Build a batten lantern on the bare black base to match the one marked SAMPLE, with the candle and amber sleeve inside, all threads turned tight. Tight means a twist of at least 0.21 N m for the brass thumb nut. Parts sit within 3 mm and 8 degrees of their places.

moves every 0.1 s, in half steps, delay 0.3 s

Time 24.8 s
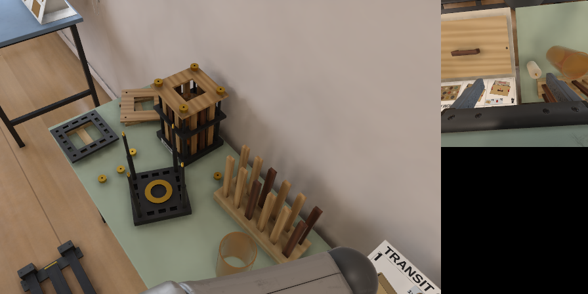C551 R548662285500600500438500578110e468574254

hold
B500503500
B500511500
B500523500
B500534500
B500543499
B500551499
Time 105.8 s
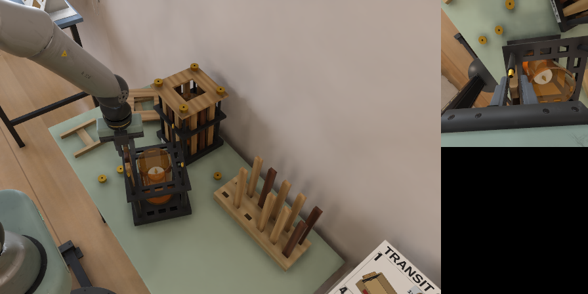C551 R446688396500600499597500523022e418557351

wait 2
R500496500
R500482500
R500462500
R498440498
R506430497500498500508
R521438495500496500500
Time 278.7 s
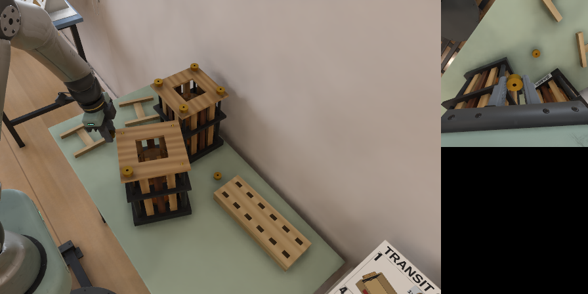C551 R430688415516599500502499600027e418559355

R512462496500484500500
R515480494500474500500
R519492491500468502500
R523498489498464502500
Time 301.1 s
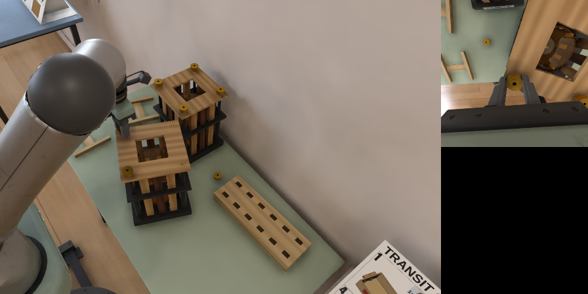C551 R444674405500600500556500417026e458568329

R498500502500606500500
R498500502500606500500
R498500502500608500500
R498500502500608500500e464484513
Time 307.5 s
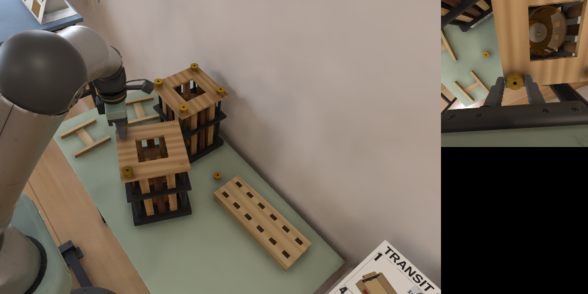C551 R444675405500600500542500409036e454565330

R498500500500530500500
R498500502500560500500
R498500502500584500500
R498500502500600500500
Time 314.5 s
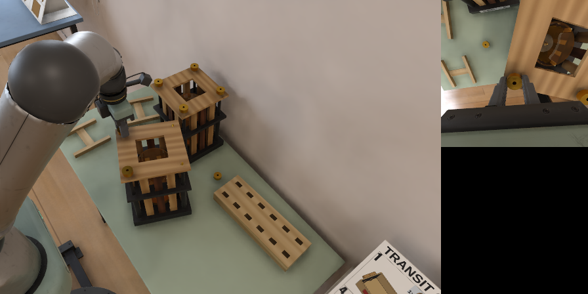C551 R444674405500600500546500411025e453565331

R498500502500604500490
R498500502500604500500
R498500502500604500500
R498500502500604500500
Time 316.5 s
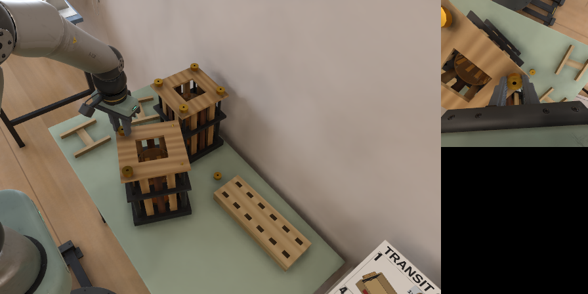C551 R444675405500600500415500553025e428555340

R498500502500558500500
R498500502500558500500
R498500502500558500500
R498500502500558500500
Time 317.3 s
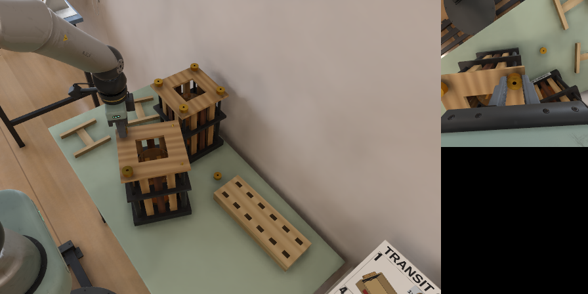C551 R444675405500600500487500599025e423554342

hold
hold
hold
R500500500500520500500
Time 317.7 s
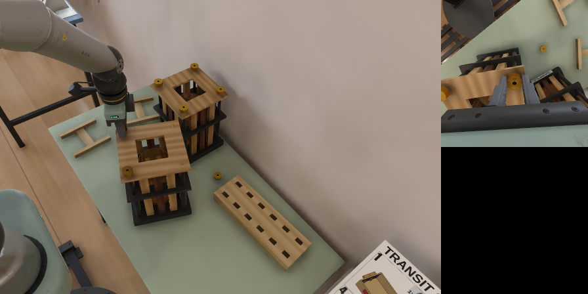C551 R444675405500600500483500599025e423554342

R500500500500542500500
R500500500500552500500
R500500500500554500500
R500500500500554500500
R500500500500554500500
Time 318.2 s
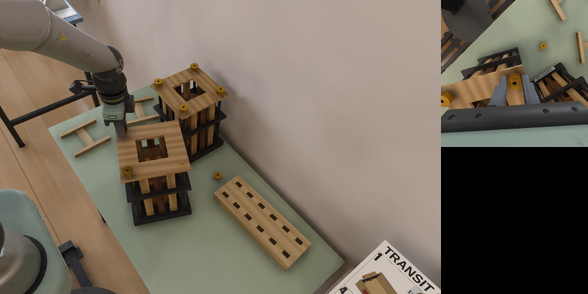C551 R444675405500600500502500600025e421554343

R500500500500556500500
R500500500500552500512
R500500500500534500500
hold
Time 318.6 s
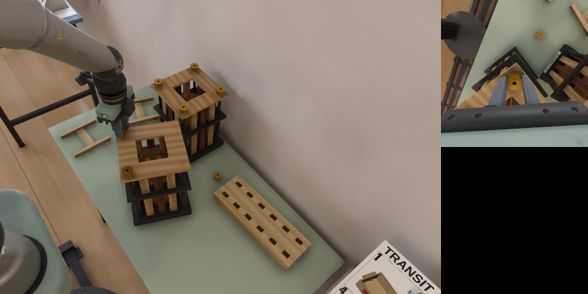C551 R444675405500600500544500590027e419554344

hold
hold
hold
R500500500500474500500
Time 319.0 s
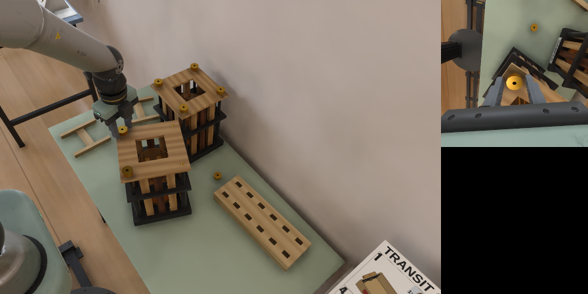C551 R444675405500600500557500582038e419554344

R500500500500446500500
R500500500500426500500
R500500500500414500500
R500500500500408500500
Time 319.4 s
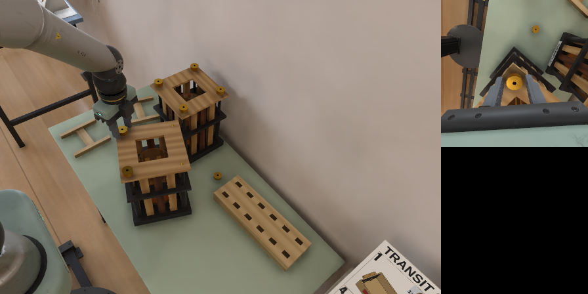C551 R444675405500600500532500595038e419554343

R500500500500408500500
R500500500500408500500
R500500500500410500500e523504491
R500500500500422500500
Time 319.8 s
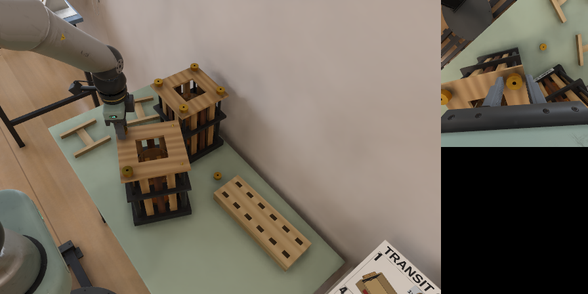C551 R444675405500600500471500596038e423554342

R502498500500438500500
R500484500500464500500
R502466500500488500508
R512454502500496500500
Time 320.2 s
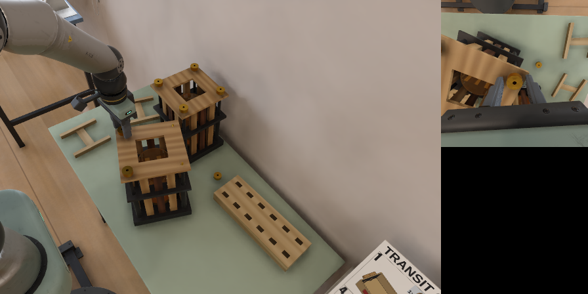C551 R444674405500600500422500563038e427554340

R529452504500494500500
R558464508500486500500
R584478510500480500500
R597490512498476500500
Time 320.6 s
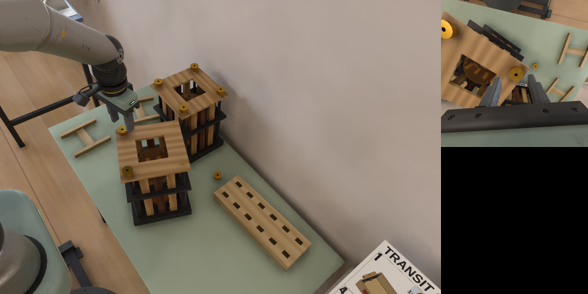C551 R447665405500600500418500557046e424552336

R599496512500476500500
R599500512500476500500
R599502512500476500500
R597512512500476498500
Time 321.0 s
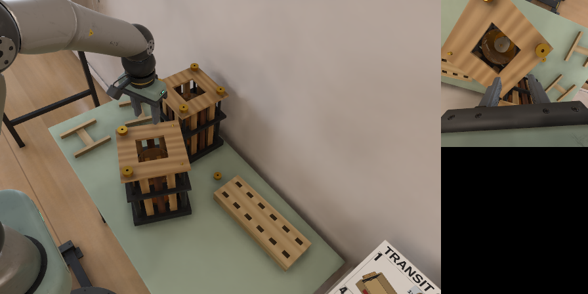C551 R467662407500600500409500541046e434556337

R593524513500476498500
R585544512500478500500
R570564508500482500500
R552580507502488498500e555552518
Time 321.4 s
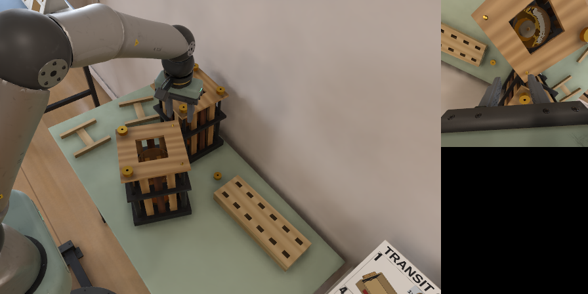C551 R489665410500600500403500523046e448565341

R537590505502492498500
R531594504502492500500
R527596504500494500500
R527596504500494498500
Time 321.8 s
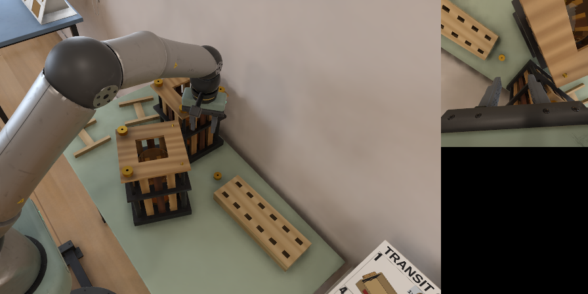C551 R501682411500600500401500513046e460577345

R523596505500494498500
R523596503502494500500
R523596503502494500500
R522594501500494498500
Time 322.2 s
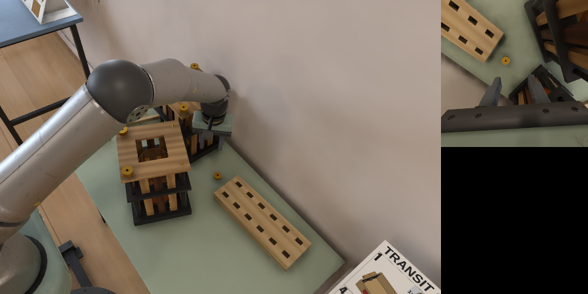C551 R507703412500600499400500508046e468590351

R521586503
R515568504500496500500
R510546501
R506522501
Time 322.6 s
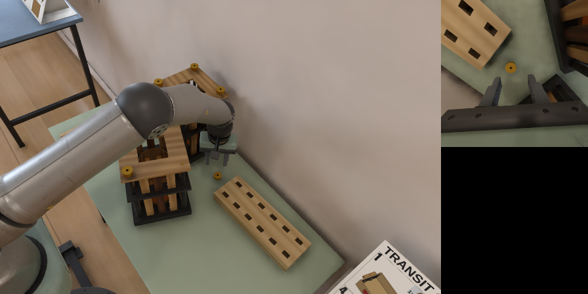C551 R512724413500600500400500504046e474606356

R502506500
hold
hold
R500520498502500500500
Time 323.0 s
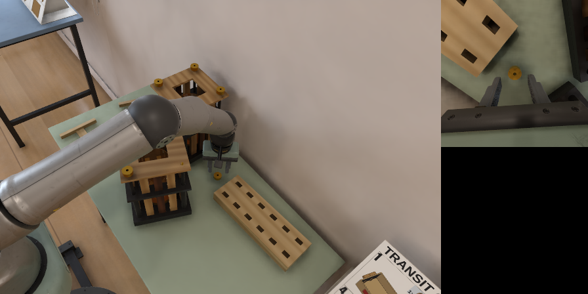C551 R513730413500600500400500502046e476611357

R497540496
R498544498
R500534500500502498500
R500520500
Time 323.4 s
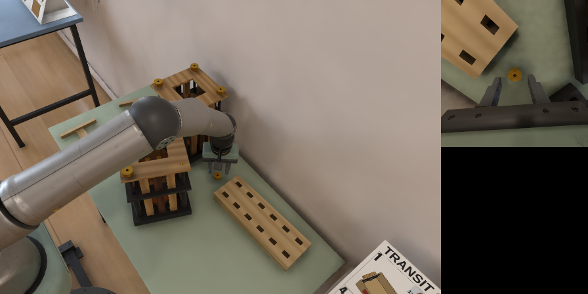C551 R513735412500600500400500502046e477614358

R500506500
hold
R500500500500500500472
hold
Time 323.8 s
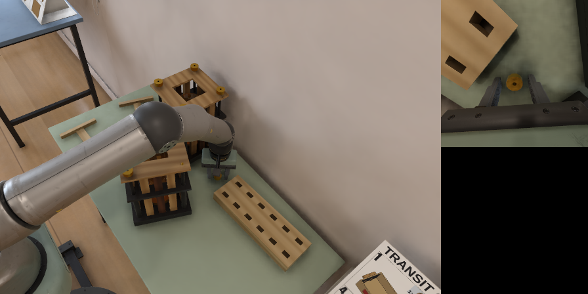C551 R513739412501600500400501503046e477617359

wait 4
R500500500500500500490
hold
R500498500
R500482500
R498462498
R497436496500496500500
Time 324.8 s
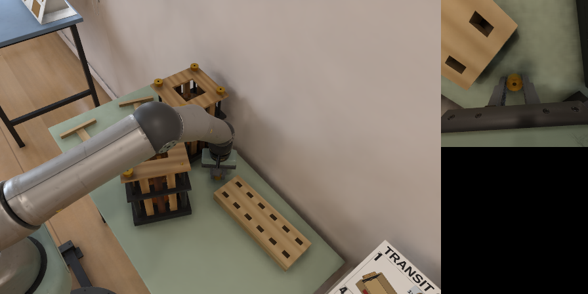C551 R513740413501600500400501503026e477617359

R495418493500494502500e494440471
R488406486500490502500e491430463
R483402480500486500500e482422462
R479400479500482500500
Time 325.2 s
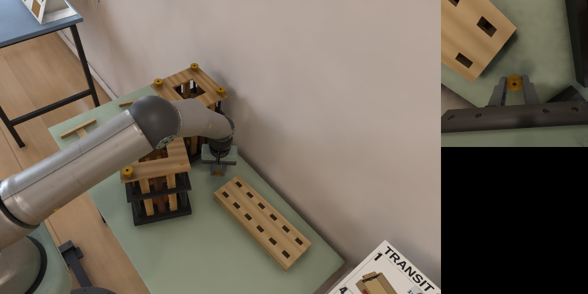C551 R513729412501600500400501501026e475607355

R479400479498482500500
R478402477498482500500
R476402475500480502500
R476402471500478502500
